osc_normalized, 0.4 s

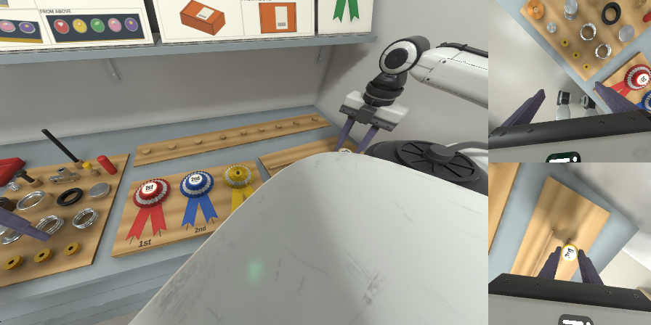R 104 -564 74, -1 -1 -100, -98 20 0, 43. L 441 139 132, 0 0 -100, 30 -95 0, 128. Base. Head -52 46. Camera 120 -63 418, 43 -55 -72, -78 -62 0

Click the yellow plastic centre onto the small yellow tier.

[0.386, 0.425, 0.000, 0.002, 0.004, -0.088, 0.48, 0.000, 0.000, 0.000, 0.000, 0.000, 0.000, -1.00, 0.000, 0.000, 0.000, 0.000, 0.000]
